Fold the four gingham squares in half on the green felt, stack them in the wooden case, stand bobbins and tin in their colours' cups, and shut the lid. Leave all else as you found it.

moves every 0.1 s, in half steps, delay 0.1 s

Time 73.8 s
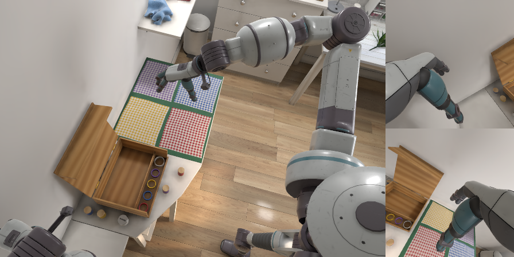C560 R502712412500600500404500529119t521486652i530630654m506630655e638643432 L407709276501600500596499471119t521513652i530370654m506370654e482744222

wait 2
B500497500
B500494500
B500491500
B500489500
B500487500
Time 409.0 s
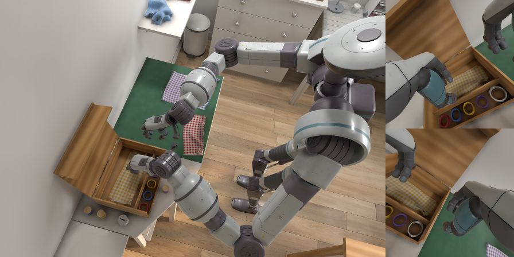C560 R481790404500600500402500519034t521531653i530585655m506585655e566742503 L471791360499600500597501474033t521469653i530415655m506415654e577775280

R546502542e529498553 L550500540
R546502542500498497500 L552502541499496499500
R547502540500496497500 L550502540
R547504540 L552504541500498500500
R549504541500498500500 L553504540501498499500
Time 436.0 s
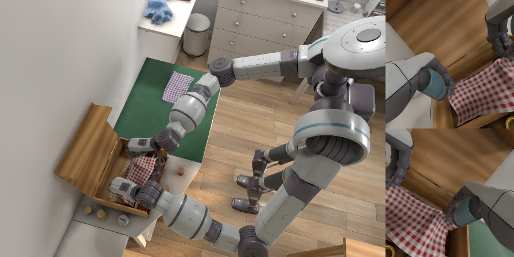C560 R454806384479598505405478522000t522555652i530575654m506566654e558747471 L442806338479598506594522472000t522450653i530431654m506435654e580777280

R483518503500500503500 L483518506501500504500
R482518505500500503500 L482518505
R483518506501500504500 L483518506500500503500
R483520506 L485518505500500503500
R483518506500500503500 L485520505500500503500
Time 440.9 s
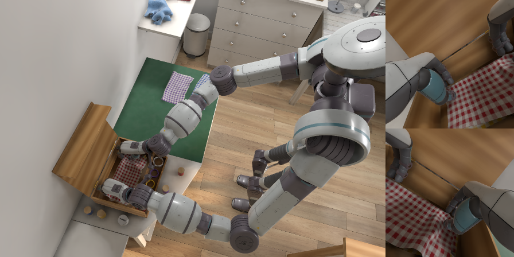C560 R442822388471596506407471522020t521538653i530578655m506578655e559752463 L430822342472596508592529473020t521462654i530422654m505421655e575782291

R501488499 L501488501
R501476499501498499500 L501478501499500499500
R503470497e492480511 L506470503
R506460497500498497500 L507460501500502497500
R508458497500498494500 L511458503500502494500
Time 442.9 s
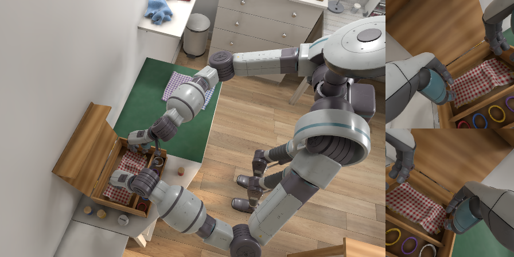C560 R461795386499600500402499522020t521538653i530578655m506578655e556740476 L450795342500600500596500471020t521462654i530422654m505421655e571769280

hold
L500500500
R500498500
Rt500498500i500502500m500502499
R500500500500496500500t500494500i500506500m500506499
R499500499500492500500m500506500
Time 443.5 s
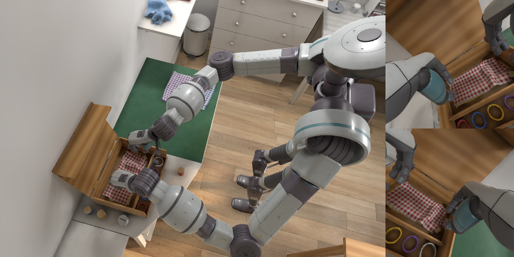C560 R462795386500600500402500521022t521537653i530579655m506579654e556740476 L450795341500600500596500471020t521462654i530422654m505421655e571769280

R497500497500486500500
R496500496500482500500
R496502496501476501500
R494502494500472503500
R493502496499468501500
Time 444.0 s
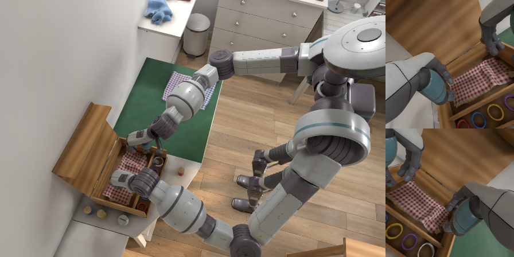C560 R461796385500600501400499506032t521532653i530584655m506584655e556740478 L450795341500600500596500471020t521462654i530422654m505421655e571769280

R491504495500464500500e499490518
R491504495500464500500e499488516
R493506493500464500500e500490514
R491506495499466501500e500494511
R491508495499464501500
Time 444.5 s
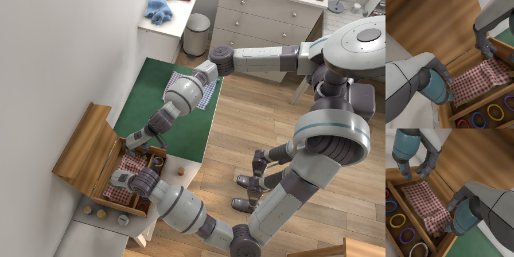C560 R459797383499600502403499475032t521532653i530584655m506584655e556737482 L450795342500600500596500471020t521462654i530422654m505421655e571769280

R491508495499464501500
R489506495501464501500
R490508493501466501500
R490508493500466500500
R490510493499468501500
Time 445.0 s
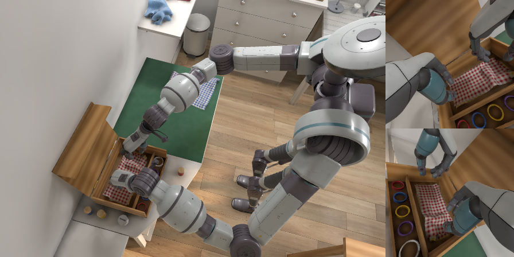C560 R456799382497600502416499446032t521532653i530584655m506584655e555736481 L450795342500600500596500471020t521462654i530422654m505421655e571770280

R490512493499470501500
R490514493500472500500
R489514492500474500500e494496477
R487516490500474500500
R487520493500474500500
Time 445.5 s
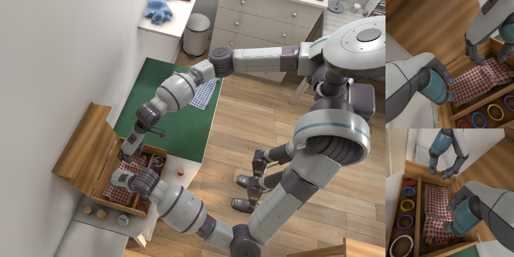C560 R453802380497600501432499426032t521532653i530584655m506584655e554736476 L450795342500600500596500471020t521462654i530422654m505421655e571769280

R490526493500474500500e494500469
R489526495501474501500e491492469
R487524496501474501500e492496465
R491530495501476501500e498510459
R494536497500484500500e502516463
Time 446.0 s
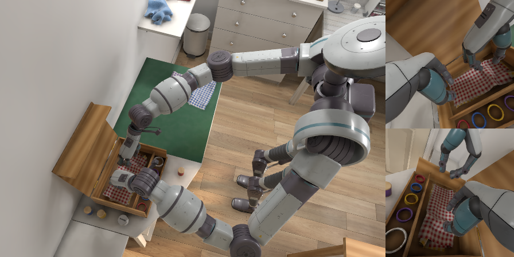C560 R451808378496600501451499413032t521532653i530584655m506584655e553737467 L450795342500600500596500471020t521462654i530422654m505421655e571770280

R496538499500492500500
R496540501
R499540499
R497528500501500501500
R500520500
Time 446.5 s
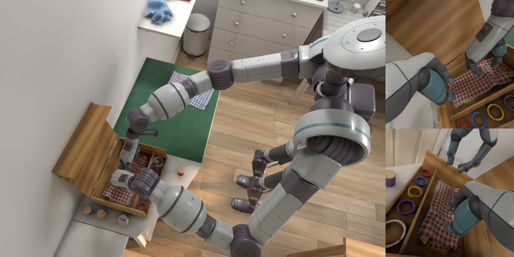C560 R450818378497600501456499410032t521532653i530584655m506584655e554741460 L450795342500600500596500471020t521462654i530422654m505421655e571769280

hold
hold
R500500500
hold
R500502500
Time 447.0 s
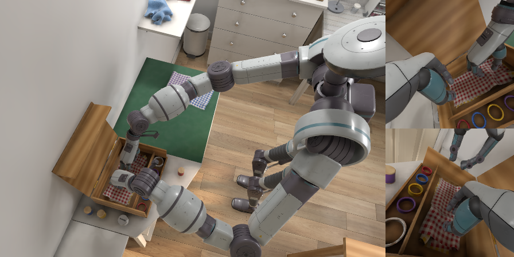C560 R450819378496600502456500410032t521532653i530584655m506584655e554741460 L450795342500600500596500471020t521462654i530422654m505421655e571769280

R500504500
R500508500
R500514500
R499518501
R499520501
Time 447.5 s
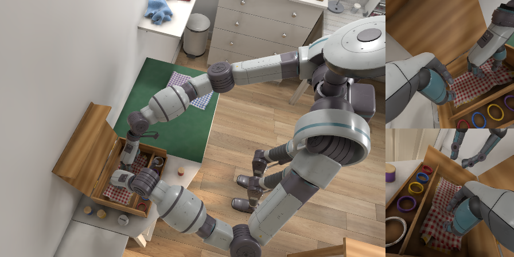C560 R450822378496600501456500410032t521532653i530584655m506584655e554743459 L450795342500600500596500471020t521462654i530422654m505421655e571769280

R499518501
R500514500
R500512500
hold
hold
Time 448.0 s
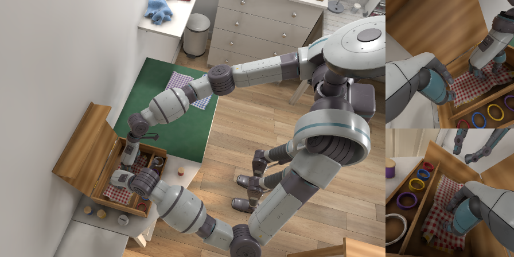C560 R450825378496600501456500410032t521532653i530584655m506584655e555744457 L450795342500600500596500471020t521462654i530422654m505421655e571769280

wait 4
R500502500
hold
R500502500
R500502500
hold
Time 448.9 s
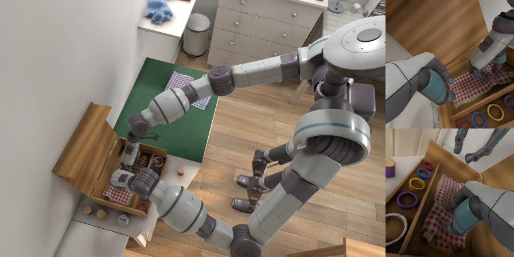C560 R450826378496600501456500410032t521532653i530584655m506584655e555744456 L450795342500600500596500471020t521462654i530422654m505421655e571769280

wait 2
Rt500503500i500497500m500496500
Rt500504500i500495500m500495500
R500502500m500495500
Rt500503500i500495500m500495500
Rt500503501i500495500m500495500
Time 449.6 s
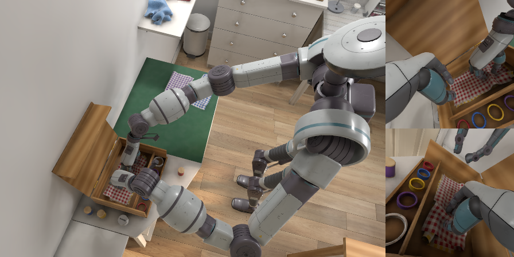C560 R450826378496600501456499410023t521536653i530579655m506579655e555744456 L450795341500600500596500471020t521462654i530422654m505421655e571769280

Ri500495500m500495500
Rt500504500i500494500m500494500
Rt500506500i500494500m500494500
R500500500t500507500i500494500m500494500
Rt500506500i500493500m500494500
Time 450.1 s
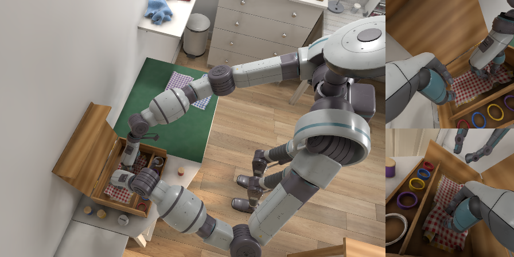C560 R450826378496600501456500410010t521541654i530572655m506570655e555744456 L450795342500600500596500471020t521462654i530422654m505421655e571769280

R499502501t500507499i500493499m500494499
Rt500507499i500493499m500494499
Ri500493499m500494499
R500500500t500506500m500495500
Rt500505499i500496499m500499500
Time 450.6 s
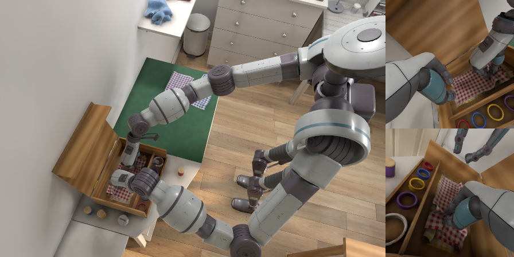C560 R449826378496600501456500410000t521545654i530565656m506563655e555744456 L450795342500600500596500471020t521462654i530422654m505421655e571769280

R500502500t501510497i499493497m500497498
Rt501513496i499491497m500496498
hold
Rt501512497
hold
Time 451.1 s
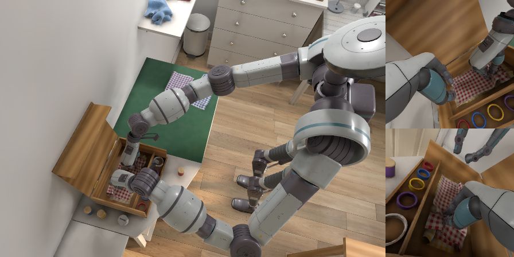C560 R449825378496600501456500410000t521545654i530565656m505563655e555744456 L450795341500600500596500471020t521462654i530422654m505421655e571769280

hold
R500500500
hold
R500502500
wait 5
R500500500
hold
hold
R500502500
hold
hold
hold
R499500501
R500498503
R499494504497500500500
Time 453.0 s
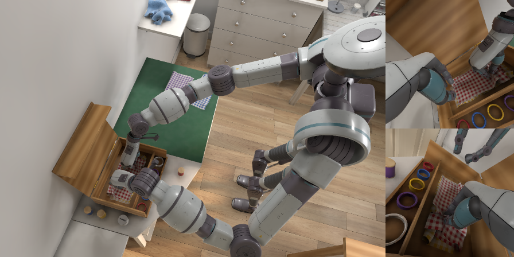C560 R449825378496600502456500410000t521545654i530565656m505563655e555744457 L450795341500600500596500471020t521462654i530422654m505421655e571769280

R497492506
R497490509
R497490509
R495492511
R493496510
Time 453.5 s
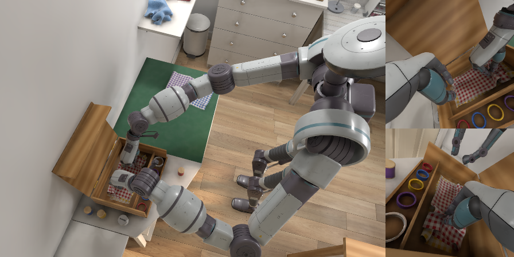C560 R449823380496600500456498410000t521545654i530565656m505563655e555744459 L450795342500600500596500471020t521462654i530422654m505421655e571769280

R492500511
R490500510
R488500513
R488500513e493486490
R489500512e493484490
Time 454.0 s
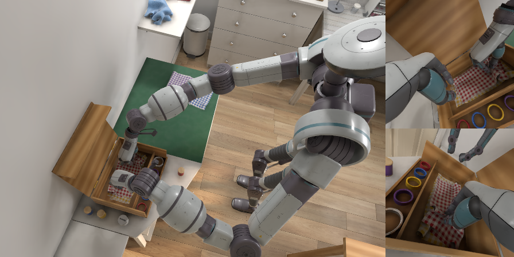C560 R446823383496600500456498410000t521545654i530565656m505563655e554742457 L450795341500600500596500471020t521462654i530422654m505421655e571769280

R487500510e493484490
R492502506
R496502504
R497498503500502500500
hold
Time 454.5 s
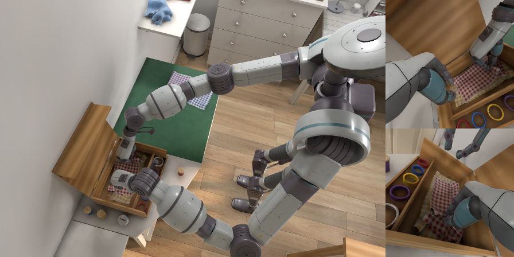C560 R444823385496600500456499410000t521545654i530565656m505563655e553740456 L450795341500600500596500471020t521462654i530422654m505421655e571769280

hold
hold
hold
R501496499
R504492496
R508486494
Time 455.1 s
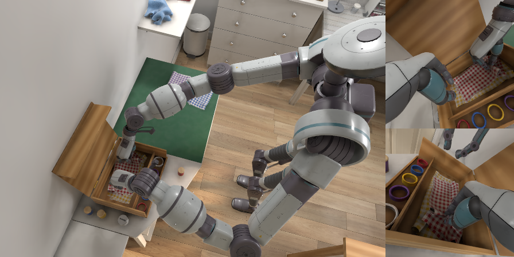C560 R444822385496600500456499410000t521545654i530565656m505563655e553740457 L450795341500600500596500471020t521462654i530422654m505421655e571769280

R513480490
R517474488501498499500
R521468487
R521464487
R522464488500502500500
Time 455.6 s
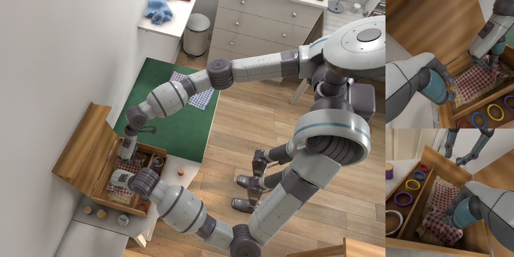C560 R448816382496600501456499410000t521545654i530565656m505563655e553738464 L450795341500600500596500471020t521462654i530422654m505421655e571769280

R522462488
R521462487500504497500
R518462490499504496500
R520464488499504496500e496476524
R520464491499504496500
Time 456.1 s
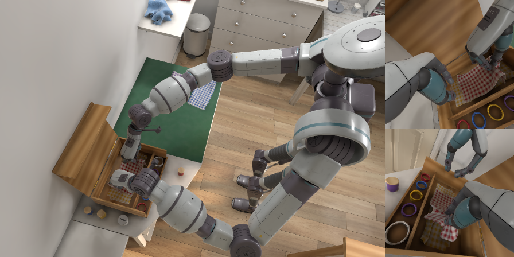C560 R454807379498600501454500411000t521545654i530565656m505563655e552734472 L450795341500600500596500471020t521462654i530422654m505421655e571769280

R518462490
R518464493497504497500
R517464494499504499500
R515462495500506497500
R515462493
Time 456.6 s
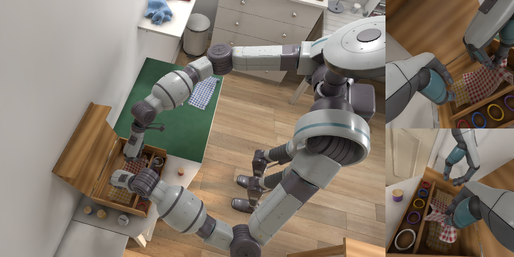C560 R458798377499600500450500413000t521545654i530565656m505563655e552728478 L450795342500600500596500471020t521462654i530422654m505421655e571769280

R514462494499506499500
R514462494500506500500e498472520
R514460497500506500500e496468518
R514460494500506500500
R513464496499506499500
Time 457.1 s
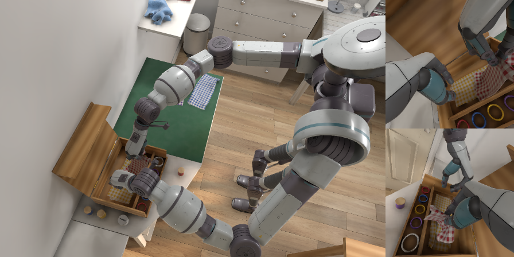C560 R462788376500600500446500416000t521545654i530565656m505563655e551722482 L450795342500600500596500471020t521462654i530422654m505421655e571769280

R513468496499506499500
R507472498
R507474498501504499500
R504482499
R504488499
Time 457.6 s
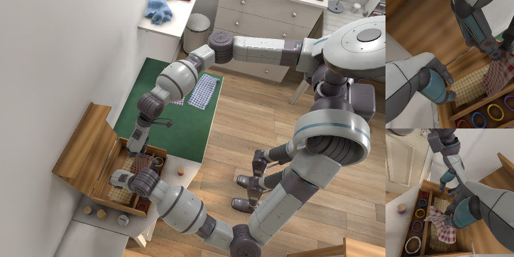C560 R464780375500600500442500419000t521545654i530565656m505563655e551718484 L450795342500600500596500471020t521462654i530422654m505421655e571769280

hold
R500498500
hold
hold
hold
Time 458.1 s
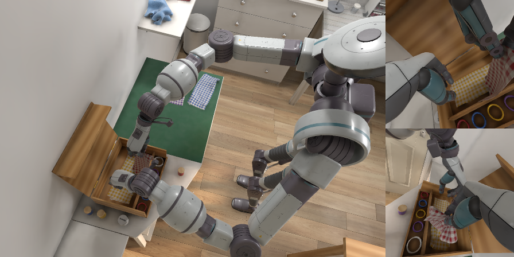C560 R465779375501600500442501419000t521545654i530565656m505563655e551718484 L450795342500600500596500471020t521462654i530422654m505421655e571769280

R501494499499502501500 L500498497
R501488499
R503478500500504500500 L500494494501500499500
R503470500500508500500 L503492491
R504460501500510500500e497466509 L503486489503500500500
R506452503500510500500 L504484490503498500500
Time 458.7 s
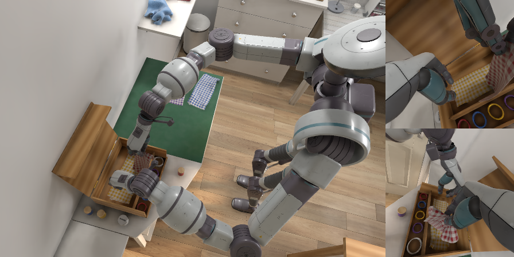C560 R465774375500600500438500421000t521545654i530565656m505563655e551714486 L450794340500600501596500471020t521462654i530422654m505421655e571769278

R507448504500512500500 L505478491504498499500
R509450505501512499500 L507478493504500499500
R507448507501514499500 L507476493504500499500
R507448507500514500500 L507472493
R507450507500512500500 L508472494504498499500
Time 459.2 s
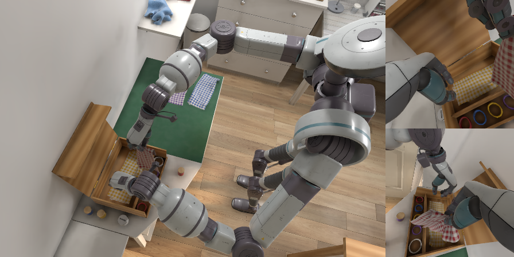C560 R467761376500600500430500429000t521545654i530565656m505563655e551705490 L452789338501600504596500472020t521462654i530422654m505421655e572767276

R509452508500512500500e500464514 L508470497506498500500
R510450513500514500500e503460517 L510468498510498498500
R513452518500516500500 L510464498513498496500
R515448522500518500500 L511458503515498495500
R519452529501518499500 L514458505515498495500
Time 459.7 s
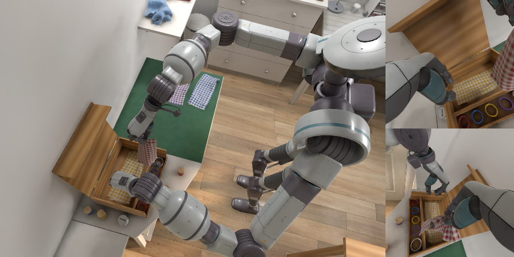C560 R469749379499600500422499438000t521545654i530565656m505563655e552697494 L454780338503599512596501473020t521462654i530422654m505421655e573765274

R518454536501518499500 L516456510514498497500
R519454541500516500500 L516452512514496497500
R519462543500516500500e518468539 L517456517515496495500
R521468545500518500500 L519458518515498495500
R518478545501518499500 L517462519517498497500
